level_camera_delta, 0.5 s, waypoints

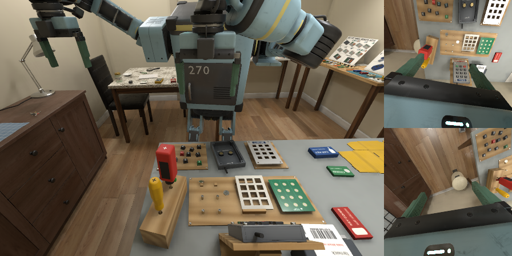R -383 109 568, 0 100 0, 99 0 -17, 110. L 31 146 404, 0 100 0, 99 0 -17, 110. Base. Camera 510, -1 53 85, 100 3 0

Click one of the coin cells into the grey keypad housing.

R500500500 L510546497500522500455 B500500500
